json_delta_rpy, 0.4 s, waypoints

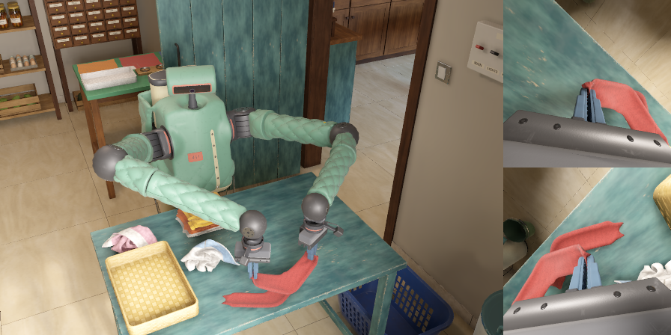R 891 -161 108, 0 0 -100, -55 -83 0, 4. L 910 56 109, 0 0 -100, 39 -92 -1, 3. Base. Camera 1937 -736 1282, -74 40 -54, 48 87 -1

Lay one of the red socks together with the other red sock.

{"right": {"position": {"x": 0.4, "y": -61.7, "z": -5.6}, "rotation": {"roll": 0.0, "pitch": 0.6, "yaw": 1.2}, "grip": 0.06}, "left": {"position": {"x": -4.0, "y": -60.5, "z": -5.4}, "rotation": {"roll": -0.3, "pitch": -0.2, "yaw": 1.3}}}
